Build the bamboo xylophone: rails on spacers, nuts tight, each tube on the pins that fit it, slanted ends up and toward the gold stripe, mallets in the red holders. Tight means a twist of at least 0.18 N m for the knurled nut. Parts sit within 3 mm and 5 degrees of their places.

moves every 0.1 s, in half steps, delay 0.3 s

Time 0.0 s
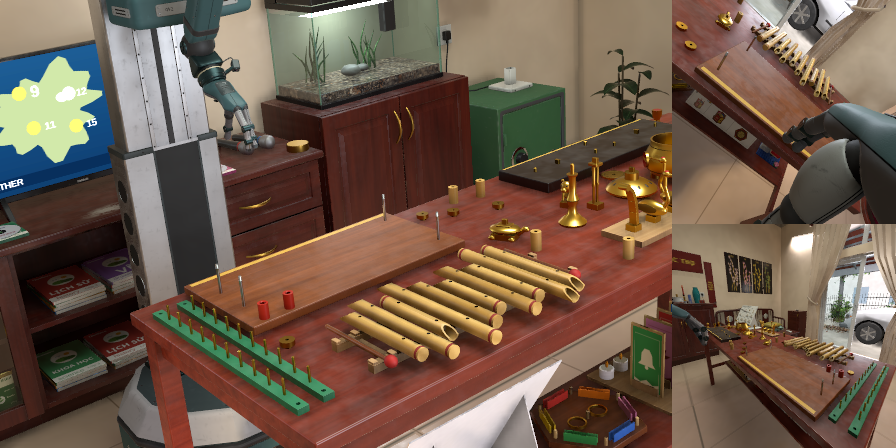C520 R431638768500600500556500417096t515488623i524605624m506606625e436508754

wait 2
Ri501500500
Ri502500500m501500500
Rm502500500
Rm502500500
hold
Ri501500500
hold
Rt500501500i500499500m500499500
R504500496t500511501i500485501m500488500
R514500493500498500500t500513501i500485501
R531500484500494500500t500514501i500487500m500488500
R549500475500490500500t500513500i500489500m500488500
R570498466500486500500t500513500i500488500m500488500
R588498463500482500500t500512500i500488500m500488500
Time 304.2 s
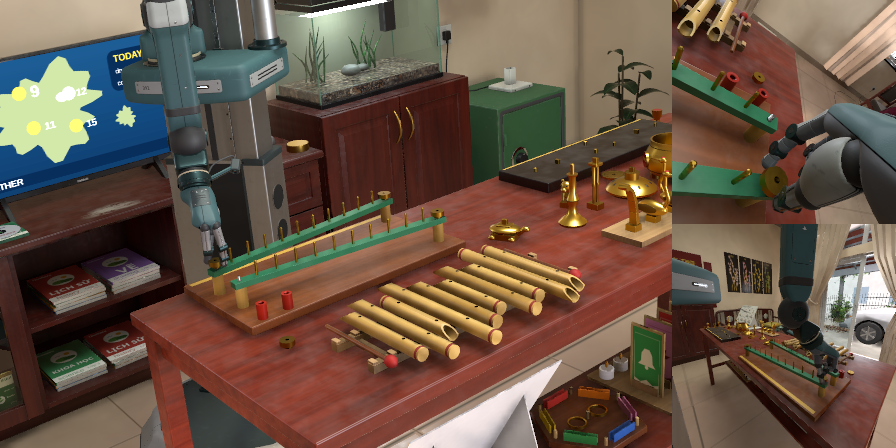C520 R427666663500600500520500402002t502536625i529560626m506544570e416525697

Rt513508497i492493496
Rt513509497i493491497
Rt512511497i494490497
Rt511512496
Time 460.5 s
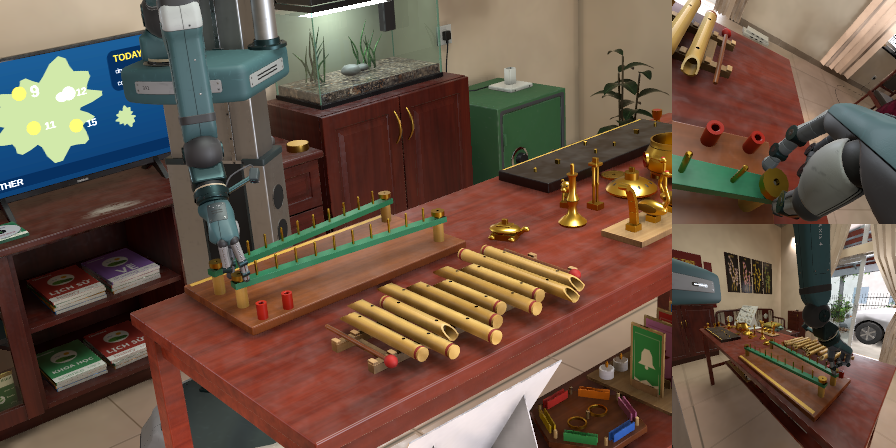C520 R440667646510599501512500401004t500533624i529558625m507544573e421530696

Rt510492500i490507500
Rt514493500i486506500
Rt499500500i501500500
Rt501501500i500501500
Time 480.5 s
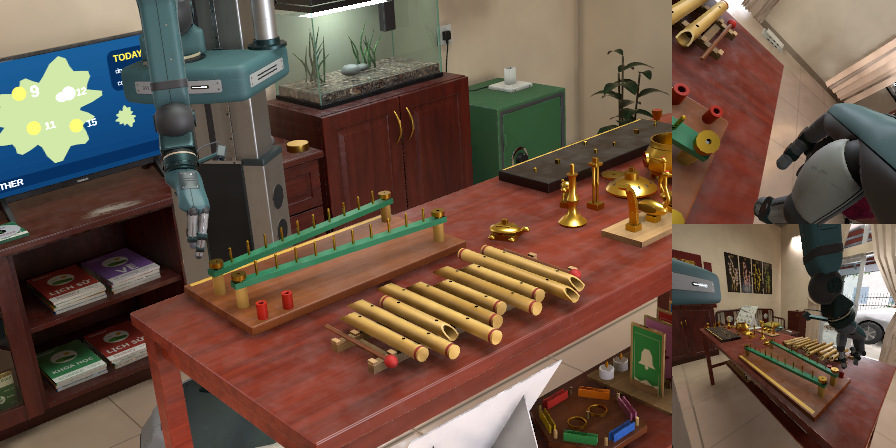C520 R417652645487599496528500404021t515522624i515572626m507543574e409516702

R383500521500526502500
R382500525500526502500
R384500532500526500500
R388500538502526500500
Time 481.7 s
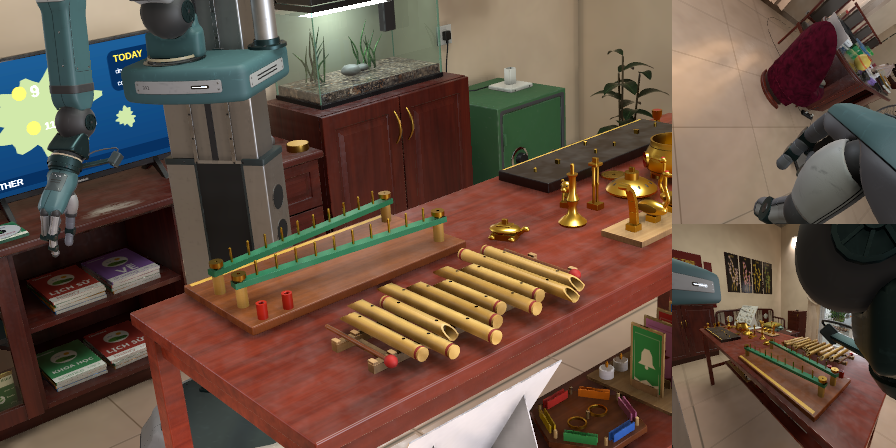C520 R351652666487599504472500404021t515522624i515572626m507543574e371513710

R424500572500524502500
R438498561500520500500
R457500546502514500500
R472500528500510500500
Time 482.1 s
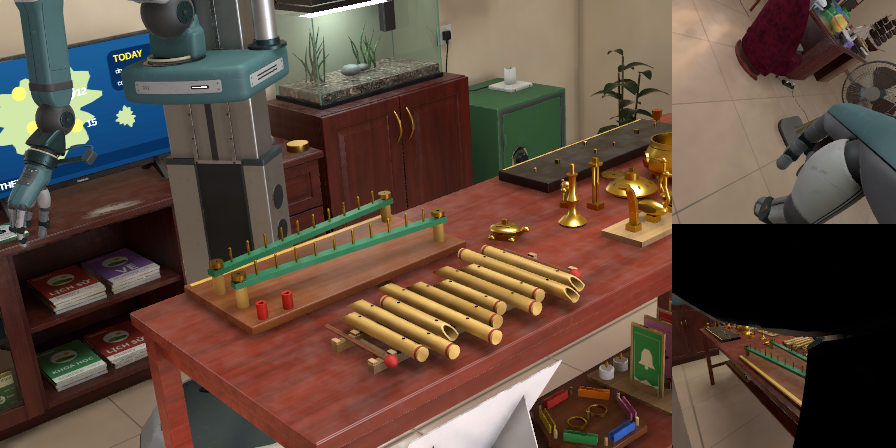C520 R334652680488599506455500411021t515522624i515572626m507543574e360513717

R485500515
hold
hold
hold
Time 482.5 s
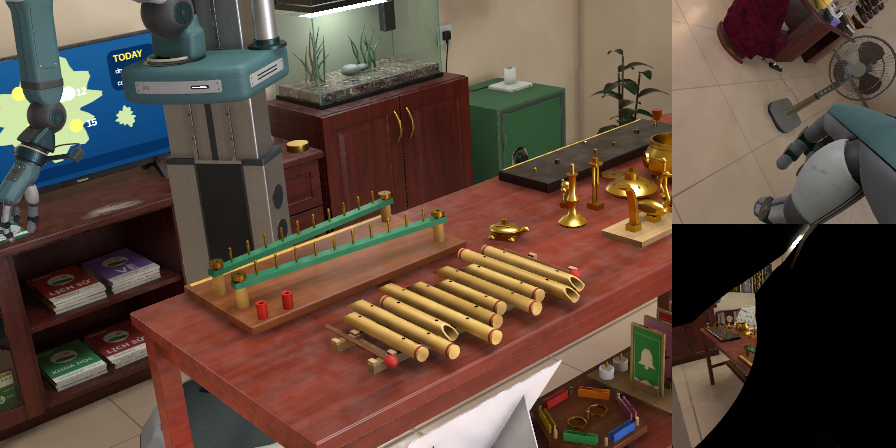C520 R328652687489599507448500415021t515522624i515572626m507543574e356512721

B499500501
B493500508
B482500521
R502498502 B468499539
B455497558
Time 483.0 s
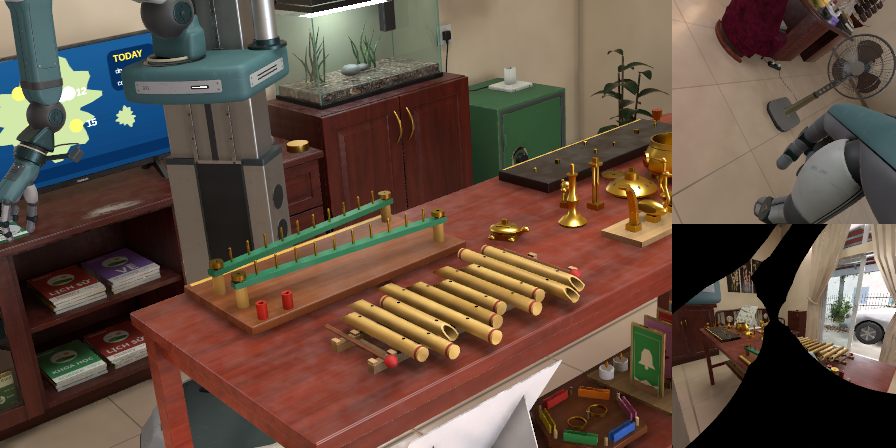C520 R328652687488599507448500415021t515522624i515572626m507543574e356512722

R504498502 B445496571
R504498502 B438495577
B434494580
B432493581
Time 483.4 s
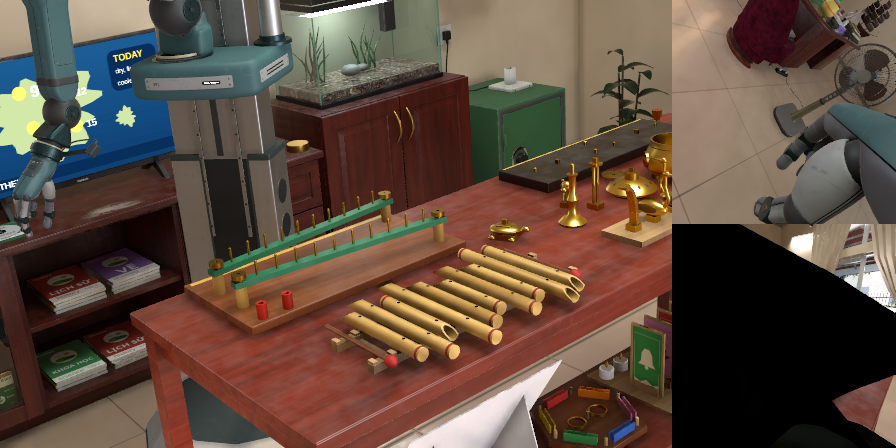C520 R342652693488599506456500410021t515522624i515572626m507543574e369512732

R500500500 B435493576
B440494568
B448495556
R498502498 B458496544
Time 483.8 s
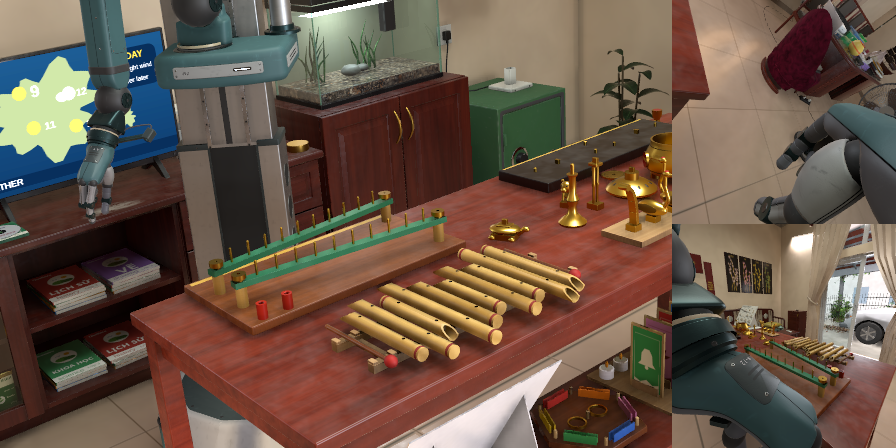C520 R367652706487599504474500403021t515522624i515572626m507543574e384512747

R498500498 B471497529
B486497512
R498502496 B500498505
B512498511
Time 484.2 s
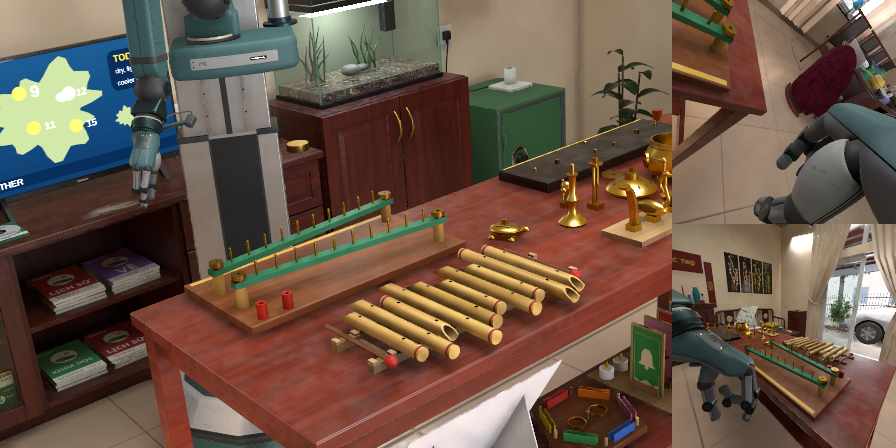C520 R389652723487599501493500400021t515522624i515572626m507543574e398512767

B523498526
B533499542
R502502496 B542500557
B550502567
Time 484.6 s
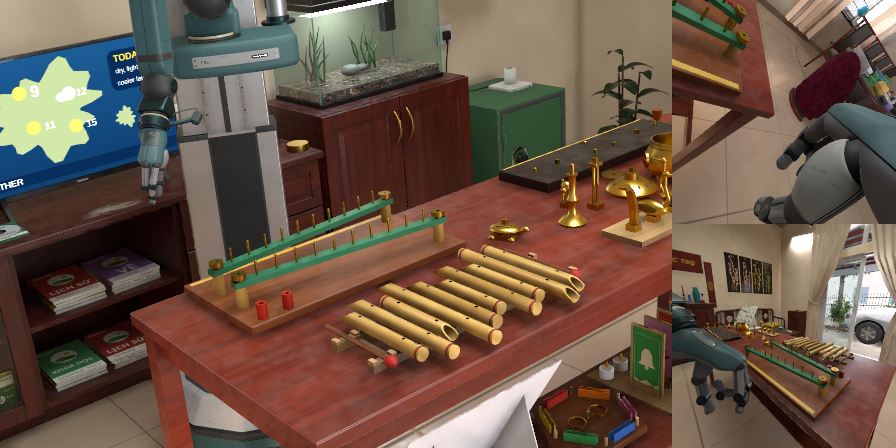C520 R391652722487599501494500400021t515522624i515572626m507543574e400512763

B558503575
R502500500 B564504581
B569505585
B571506588
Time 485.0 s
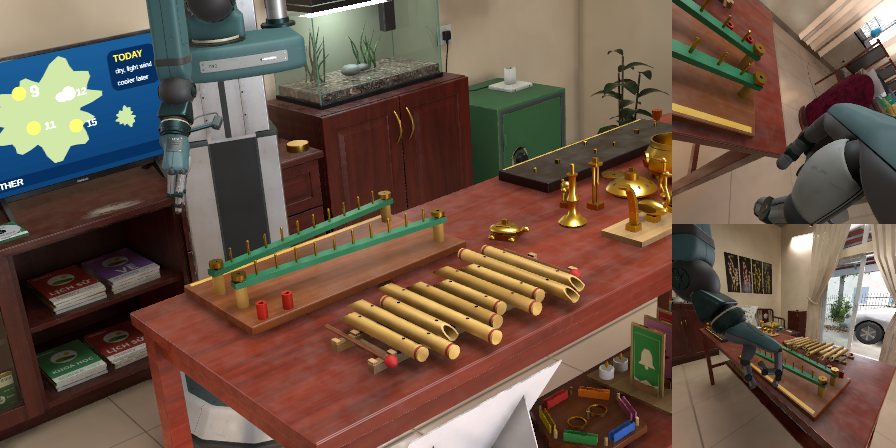C520 R412652702487599499508500400021t515522624i515572626m507543574e418512743

B572507589
B571507586
B569506581
B565506574
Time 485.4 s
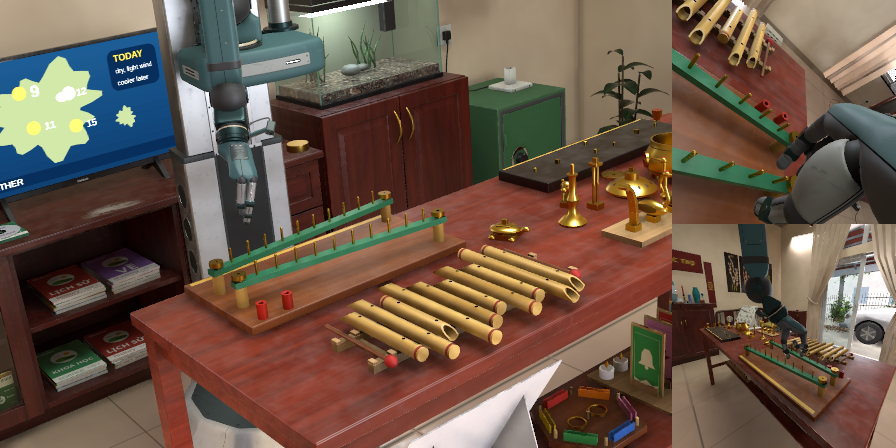C520 R452652678487599496531500405021t515522624i515572626m507543574e449512719

B560505568
B552505558
B544504547
R498498502 B534503536
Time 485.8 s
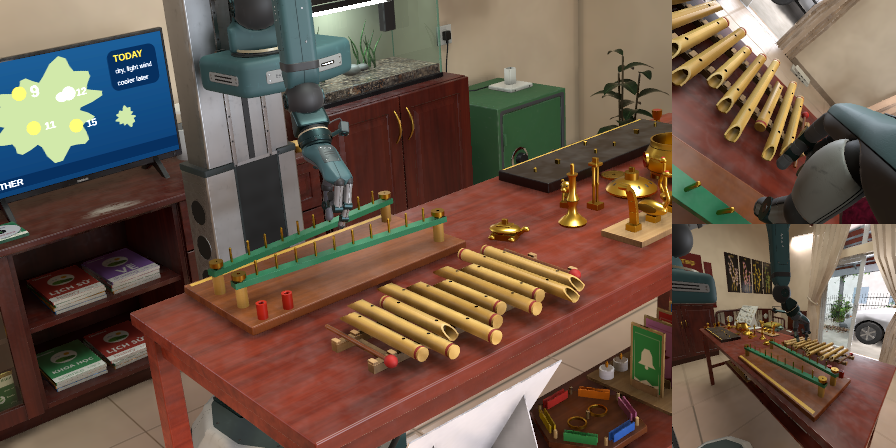C520 R496652665488599493551500414021t515522624i515572626m507543574e483512704

B524502523
R496498500 B513502512
hold
hold
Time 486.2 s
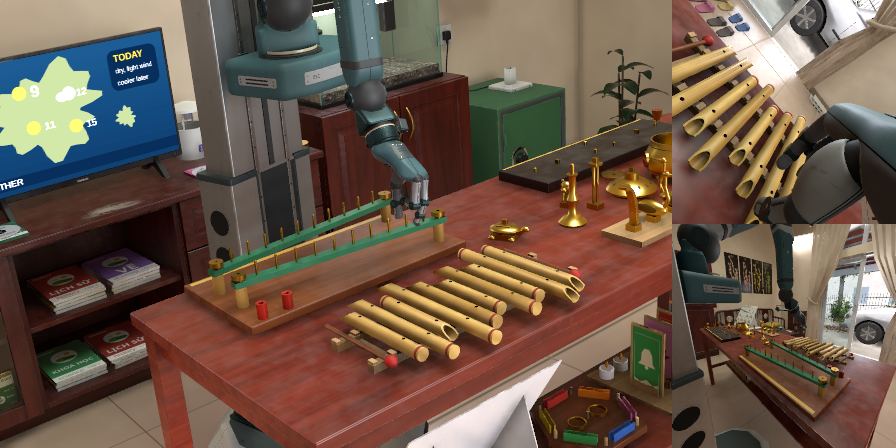C520 R524652661489599492562500422021t515522624i515572626m507543574e502512699

hold
hold
hold
hold
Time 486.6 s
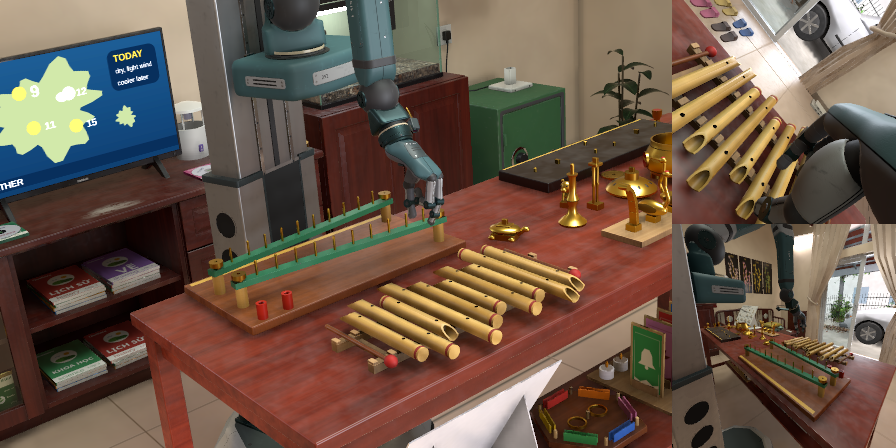C520 R526652660489599492563500422021t515522624i515572626m507543574e503512698

hold
R498500494502504498500t500501500i500499500 B500500500
R497500484506510496500t500505499i500495499
R494500470514520495500t500501500i500499500
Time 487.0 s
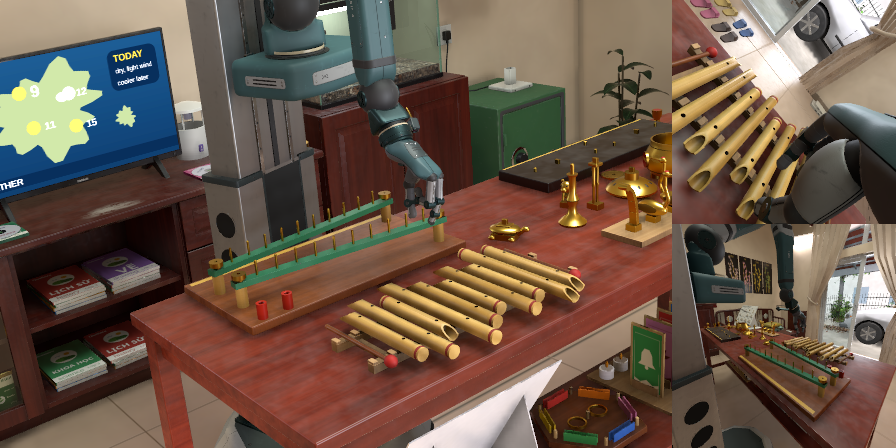C520 R526652661489599491563500422021t515522624i515572626m507543574e503512698

R490500457520530493500
R487500441525540489500
R482502431529548490500
R476502425531554490500
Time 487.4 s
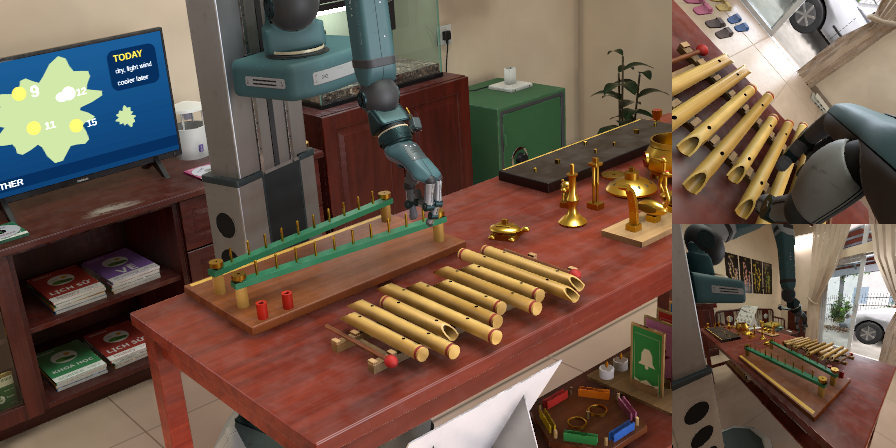C520 R525652657491600499555504417017t515524624i515569625m507543574e501512697

R472502424529556490500
R468502424527556489500
R466502426527556491500
R464502426526556493500
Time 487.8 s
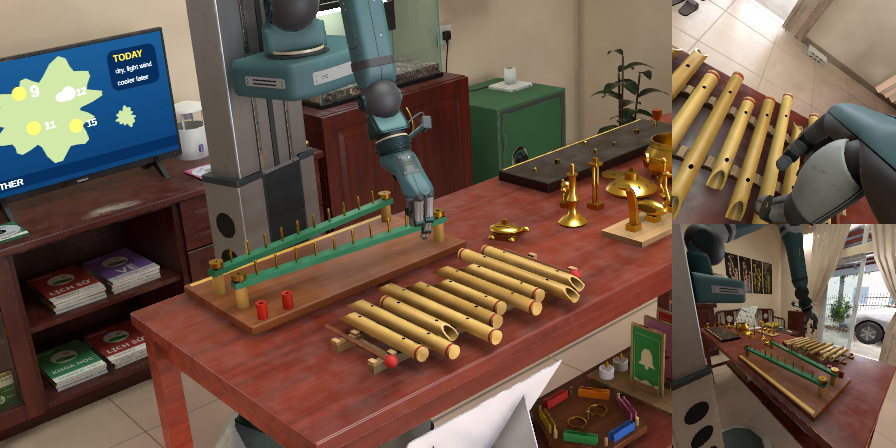C520 R522652643503598521524520405019t515523624i515570626m507543574e496516692

R462504426526556493500
R458504428526558495500
R456504427524558495500
R454506431524558497500
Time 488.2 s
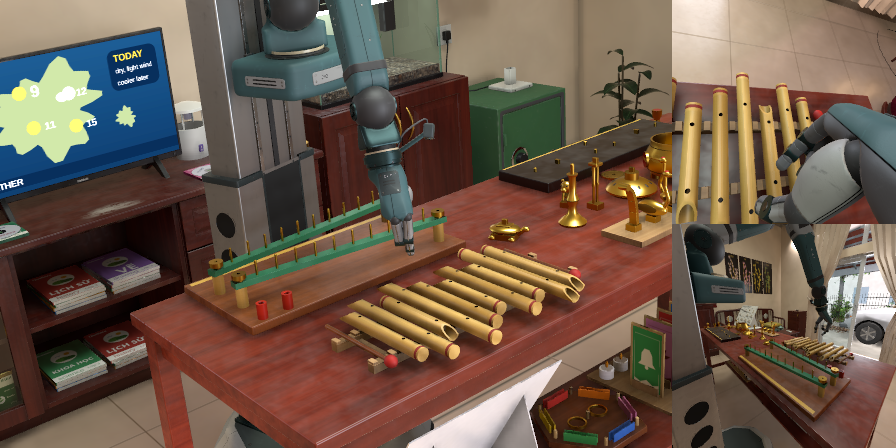C520 R517652629520592535487538408019t515523624i515570626m507543574e491523686

R452512433524558499500
R453532437522554499500
R461554446518546501500
R476568465512530501500
